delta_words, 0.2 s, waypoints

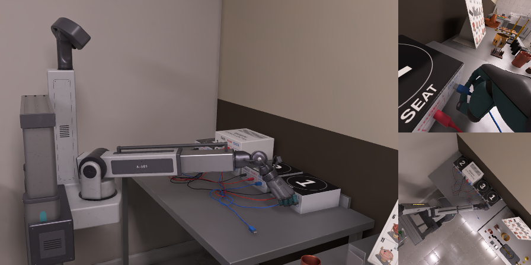R 392 652 1459, 31 90 29, 53 9 -84, 0, tips 17 35 104, 19 60 104, 7 32 70, -8 28 64, -17 31 56. Base. Camera 683, 1 24 97, 100 -3 0

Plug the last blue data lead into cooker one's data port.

R right 4 away 3 tipaway 0t503521486i505480484m500500501r499500499l501500501 B500500500
